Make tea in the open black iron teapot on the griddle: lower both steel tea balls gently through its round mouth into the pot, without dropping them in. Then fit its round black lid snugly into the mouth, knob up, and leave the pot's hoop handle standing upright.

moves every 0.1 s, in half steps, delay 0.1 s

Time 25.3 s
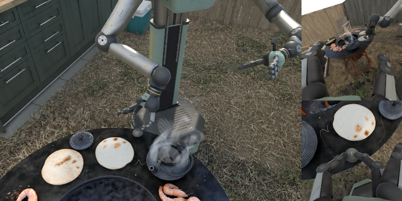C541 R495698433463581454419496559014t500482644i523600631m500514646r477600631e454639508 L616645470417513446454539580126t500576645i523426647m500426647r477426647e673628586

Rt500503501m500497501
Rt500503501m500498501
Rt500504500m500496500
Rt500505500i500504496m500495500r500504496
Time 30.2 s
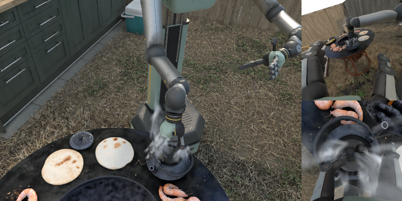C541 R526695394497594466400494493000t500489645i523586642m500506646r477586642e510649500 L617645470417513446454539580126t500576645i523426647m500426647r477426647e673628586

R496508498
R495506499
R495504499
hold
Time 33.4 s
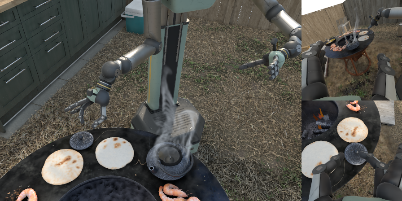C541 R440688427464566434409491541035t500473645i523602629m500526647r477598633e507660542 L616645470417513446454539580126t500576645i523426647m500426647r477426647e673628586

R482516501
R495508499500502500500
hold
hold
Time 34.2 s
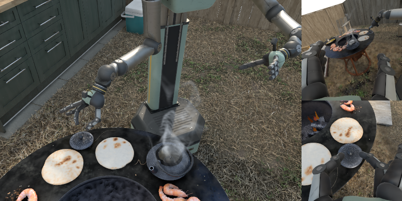C541 R436692427462565434410492543035t500473645i523602629m500526647r477598633e506660542 L617645470417513446454539580126t500576645i523426647m500426647r477426647e673628586

R492538479497498499500t500508498i500495504m500487496r500502498
R493536483t500502500i500501500m500498500r500505496
R494528490500500500500t500503499i500500501m500496499r500505496
R496520493t500508498i500497502m500489497r500503498
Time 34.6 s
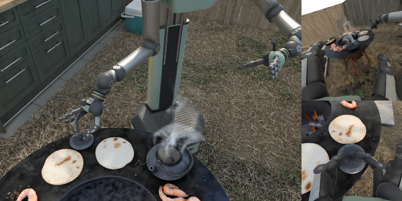C541 R435699423463564433410492542023t500477644i523600631m500518645r477597634e505660538 L616645470417513446454539580126t500576645i523426647m500426647r477426647e673628586

R498512497t500501501i500501499m500500501r500503497
Rt500502501m500504502
Rt500501500i500504496m500498500
Rt500511496i500501499m500483493r500500499
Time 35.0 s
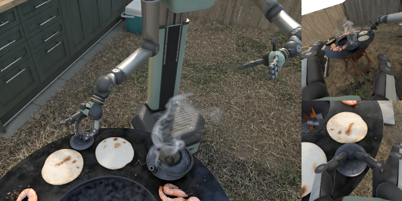C541 R435702421463564433410492542021t500479644i523598633m500517646r477599632e504660537 L616645470417513446454539580126t500576645i523426647m500426647r477426647e673628586

Rt500518492i500497502m500471486r500497502
Rt500519492i500495504m500472486r500495504
Ri500495504m500474487r500495504
Ri500497502r500497502
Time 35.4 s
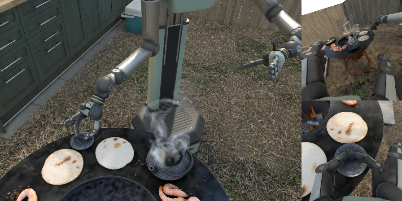C541 R435703421463564433410492543015t500481643i523594637m500514645r477594637e504660537 L616645470417513446454539580126t500576645i523426647m500426647r477426647e673628586

Ri500498502r500498502
Ri500498501r500498501
hold
R498496501
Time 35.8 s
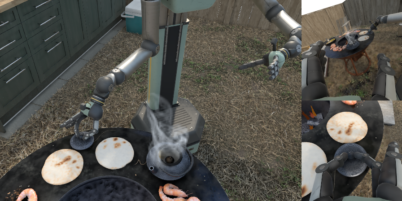C541 R435702421463564433410492543014t500482643i523587641m500514645r477587641e504660537 L616645470417513446454539580126t500576645i523426647m500426647r477426647e673628586

R498488501
R503478501
R515464498500496500500
R531452494500492500500
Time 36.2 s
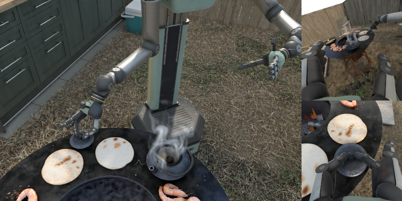C541 R435700421463564433410492542014t500482643i523585643m500514645r477585643e504660537 L616645470417513446454539580126t500576645i523426647m500426647r477426647e673628586

R552450486500488500500e508500507
R571458482500484500500
R585468478500480500500
R591474477497480499500
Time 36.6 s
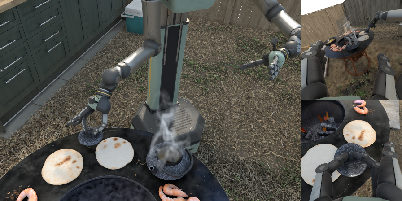C541 R448690418470564430406492533014t500482643i523585643m500514645r477585643e507660538 L616645470417513446454539580126t500576645i523426647m500426647r477426647e673628586

R594476475497480499500
R592476474500480500500
R593478473500480500500
R593478476500480500500
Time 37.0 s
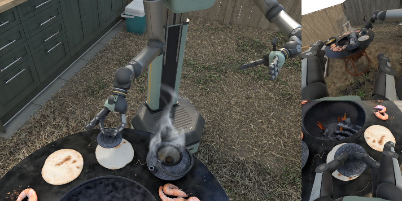C541 R469686412481564426402492518014t500482643i523585643m500514645r477585643e512659539 L617645470417513446454539580126t500576645i523426647m500426647r477426647e673628586

R591476477500480500500e509498492
R594476475499478498500e507498489
R592478474499478498500
R592480474500480500500
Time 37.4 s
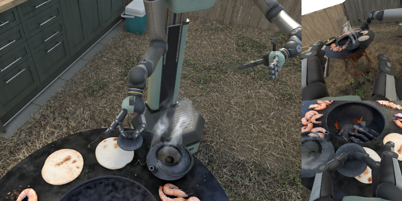C541 R490681406493564423400492503014t500482643i523585643m500514645r477585643e515659537 L617645470417513446454539580126t500576645i523426647m500426647r477426647e673628586

R594482475500480500500
R593486476500480500500
R592488474500480500500
R585492476499482498500
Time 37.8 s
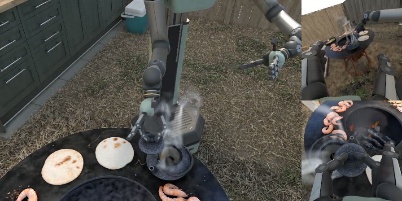C541 R511678400504564423401492488014t500482643i523585643m500514645r477585643e517658534 L617645470417513446454539580126t500576645i523426647m500426647r477426647e673628586

R568500481499484498500
R551510489500488500500
R528516496500494500500
R509514499
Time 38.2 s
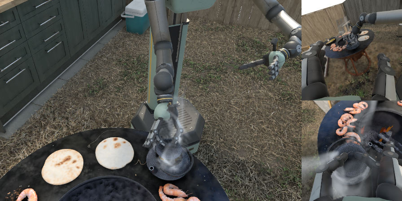C541 R525679396512564424403492478014t500482643i523585643m500514645r477585643e520657529 L617645470417513446454539580126t500576645i523426647m500426647r477426647e673628586

hold
R497500502
hold
hold
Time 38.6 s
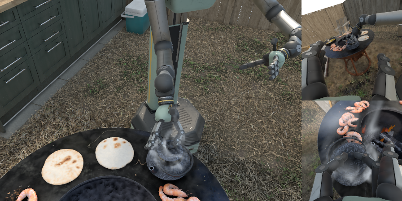C541 R525681396512564424403492477014t500482643i523585643m500514645r477585643e521657530 L617645470417513446454539580126t500576645i523426647m500426647r477426647e673628586

R498498501
R497502499
R496504498
R497506499
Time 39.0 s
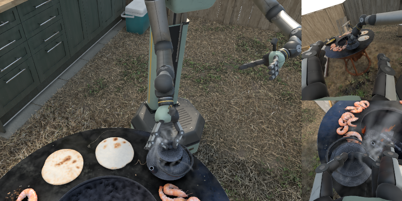C541 R525682396512564424403492478014t500482643i523585643m500514645r477585643e521657529 L617645470417513446454539580126t500576645i523426647m500426647r477426647e673628586

R498508501
R499508503
R499508503
R498508501
